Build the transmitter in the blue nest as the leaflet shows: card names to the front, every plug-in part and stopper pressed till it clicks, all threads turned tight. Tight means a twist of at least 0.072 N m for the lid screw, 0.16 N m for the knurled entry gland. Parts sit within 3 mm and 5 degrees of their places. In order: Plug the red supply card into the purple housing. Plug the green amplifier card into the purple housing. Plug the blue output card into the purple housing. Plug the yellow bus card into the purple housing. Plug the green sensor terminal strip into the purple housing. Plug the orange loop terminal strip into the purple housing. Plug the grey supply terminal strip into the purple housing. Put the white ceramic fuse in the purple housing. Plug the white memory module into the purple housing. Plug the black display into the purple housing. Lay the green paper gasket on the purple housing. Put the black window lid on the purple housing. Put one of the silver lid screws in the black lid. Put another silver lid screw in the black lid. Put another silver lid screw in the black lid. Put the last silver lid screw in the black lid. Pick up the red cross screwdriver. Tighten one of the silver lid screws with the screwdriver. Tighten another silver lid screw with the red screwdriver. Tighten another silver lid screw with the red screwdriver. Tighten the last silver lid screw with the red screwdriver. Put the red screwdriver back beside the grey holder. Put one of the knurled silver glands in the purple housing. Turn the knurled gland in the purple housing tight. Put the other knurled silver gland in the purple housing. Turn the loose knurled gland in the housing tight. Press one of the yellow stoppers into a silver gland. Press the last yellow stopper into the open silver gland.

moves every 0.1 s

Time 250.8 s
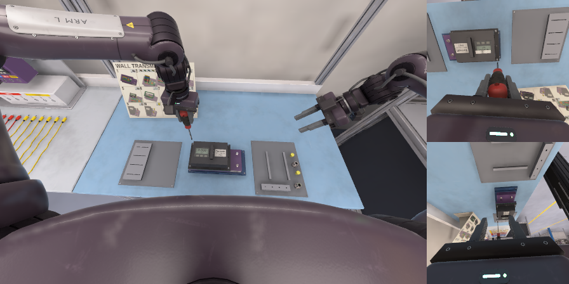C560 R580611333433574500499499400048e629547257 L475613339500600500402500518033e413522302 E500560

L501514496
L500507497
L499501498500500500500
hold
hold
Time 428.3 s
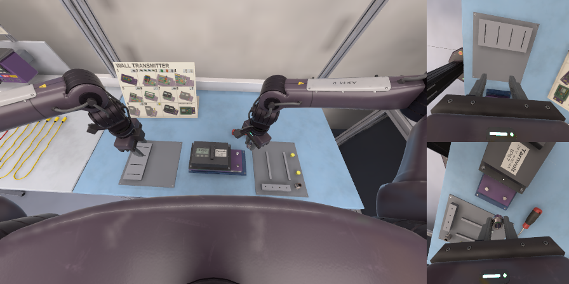C560 R539641327500600500447500585025e601543300 L429631318500600500499500600050e377544270 E500560

R473510504500482500500
R487523501500490501500
R498531499
R502528499
R502520499
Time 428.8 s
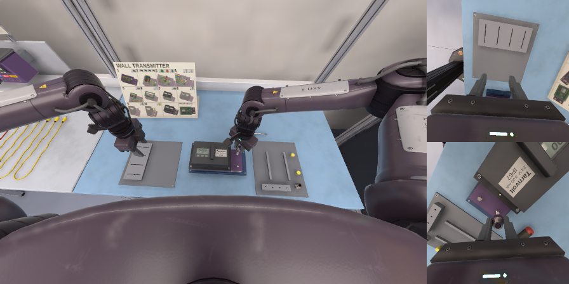C560 R531653328500600500433500574025e592548306 L429631318500600500499500600050e377544270 E500560

R501510499
hold
hold
hold
hold
hold
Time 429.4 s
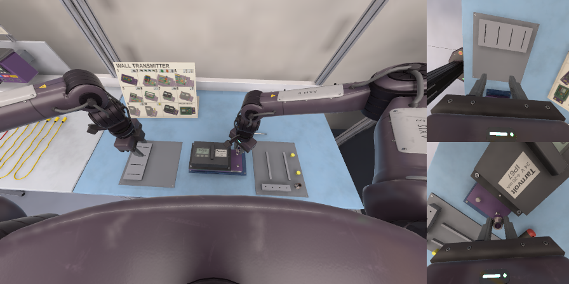C560 R532656328500600500433500574025e592550306 L429631318501600500499500600050e377544270 E500560

R502499499500499500500
hold
hold
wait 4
R501506499
R501513498
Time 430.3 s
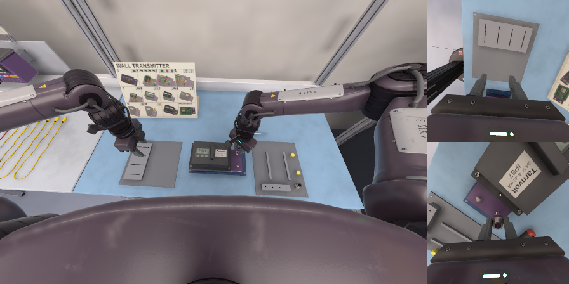C560 R532657329500600500432500574025e592550306 L429631318501600500499500600050e377544270 E500560

R501514498
R501510499501500499500
R501507499
R500505499
R501504499
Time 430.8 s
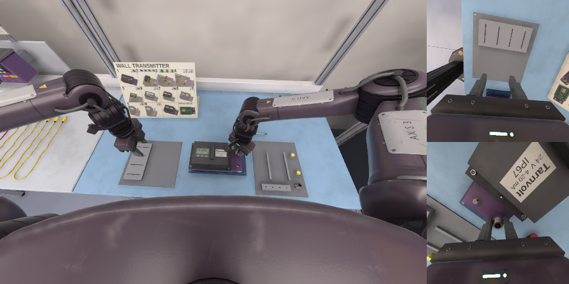C560 R532663328501600501432500574025e590554307 L429631318501600500499500600050e377544270 E500560

R501504499
hold
hold
R501501499
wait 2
R501501499500525501500
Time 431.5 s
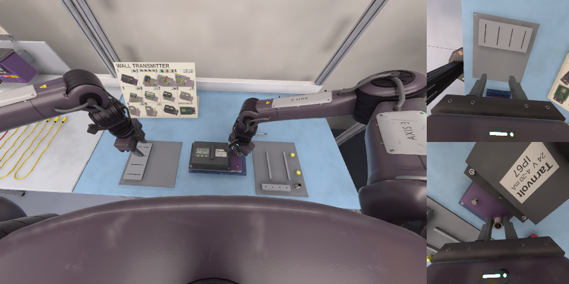C560 R532664329501600501436500577025e590554307 L429631318501600500499500600050e377544270 E500560

R501501499500550501500
R501501499500559501500
R501501499501559500500
R501501499501559500500
R501501499501560501500e503512496
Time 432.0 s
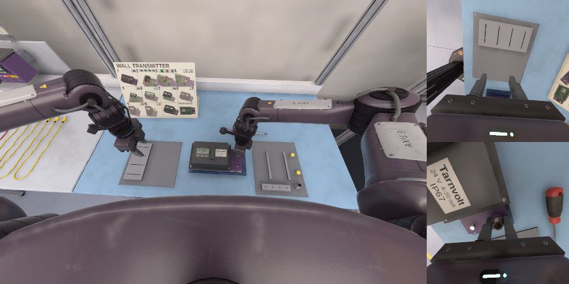C560 R532664328501600500539500592025e593562304 L429631318501600500499500600050e377544270 E500560

R501501499501560500500
R501501500501560500500
R501501500501560500500
R501501500501560500500
R502501500501560500500e501509497
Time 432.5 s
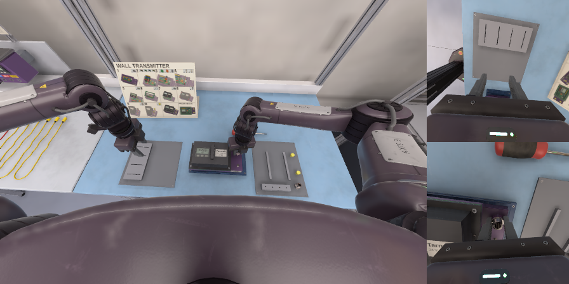C560 R532664328500600500600500505025e595568302 L429631318501600500499500600050e377544270 E500560

R502501500501560500500e500501500
R502501500501559499500
R502501500501560499500e498500501
R502501500501560500500
R502501500501559500500e498498502
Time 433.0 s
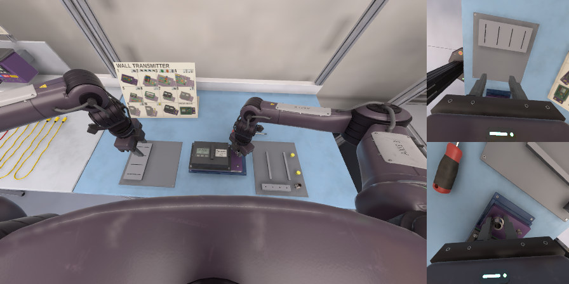C560 R532664329500600500548500412025e595570301 L429631318501600500499500600050e377544270 E500560

R502501499501560500500
R502501499501560500500e498500501
R502501499500560500500e498499501
R502501499500559500500e499501500
R502501499501559500500e498501501
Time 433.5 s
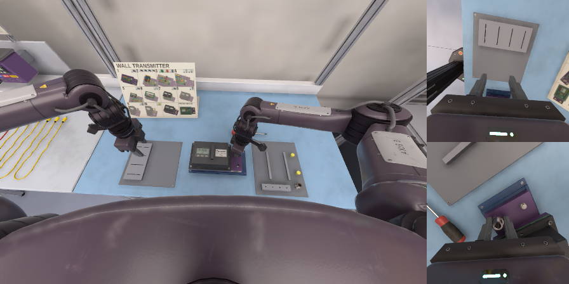C560 R532664329500600500451500413025e595569301 L429631318501600500499500600050e377544270 E500560

R502501499501560500500
R502501499500560500500e499499501
R502501499500556500500
R502501499501535500500
hold
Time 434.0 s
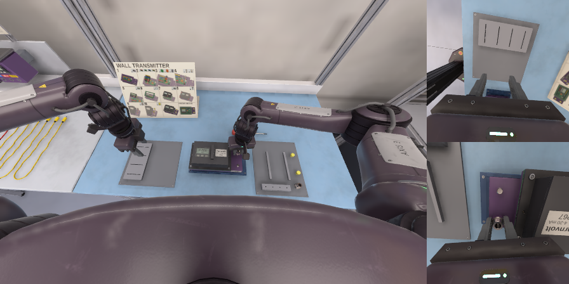C560 R532664329500600500400500492025e596570301 L429631318501600500499500600050e377544270 E500560

R502501498500502500500 L501499499
hold
R502501498500500500510
R502501498500500500507
hold
hold
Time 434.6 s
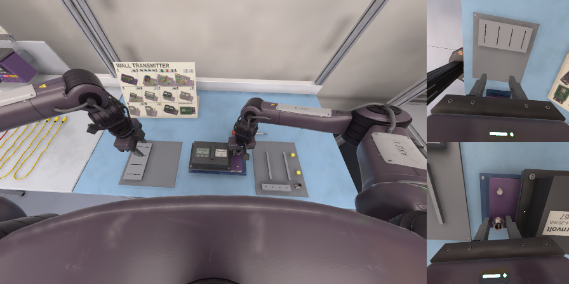C560 R532664328500600500400500492035e596570301 L429631318501600500499500600050e377544270 E500560

R501500499500496500500
R500499499500475500500e495493505
R500499500500453500500
R501499500500443500500
R501499499500441500500e497488505
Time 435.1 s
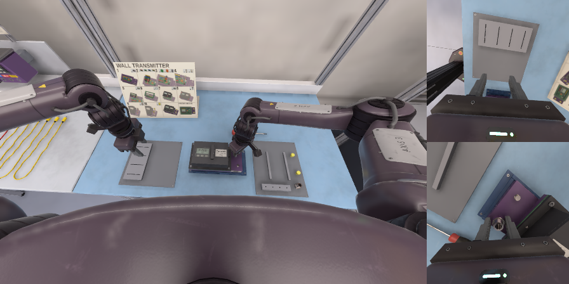C560 R532664328500600500429500430032e595567302 L429631318501600500499500600050e377544270 E500560

R501499498500441500500
R501499499500441500500
R501499499500441500500e494485506
R501499499500441500500
R500499499500442500500
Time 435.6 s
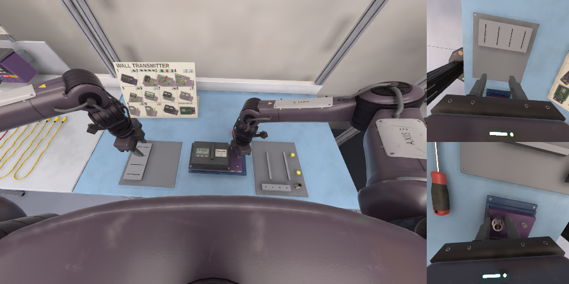C560 R532664328500600500533500405032e593559305 L429631318501600500499500600050e377544270 E500560

R500500499500441500500
R501500499500441500500e491484506
R501499499500441500500
R501499499500441500500
R501499499500442500500e492492504
